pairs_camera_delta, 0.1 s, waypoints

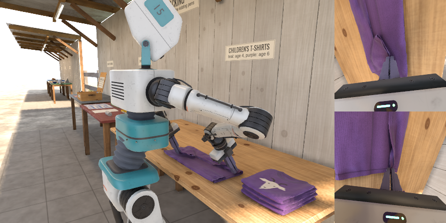R 326 284 1115, 49 77 42, 71 -63 31, 4. L 64 236 1371, 40 83 38, -77 54 -35, 3. Base. Camera 506, 0 -98 -18

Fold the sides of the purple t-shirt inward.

R: position x=+1 y=+0 z=+0 rotation rx=+0.0 ry=-0.1 rz=+0.1 grip=+18 | L: position x=+0 y=+0 z=+0 rotation rx=-0.2 ry=+0.0 rz=+0.4 grip=+19 | base forward=+0 left=+0 turn_left=+0.0
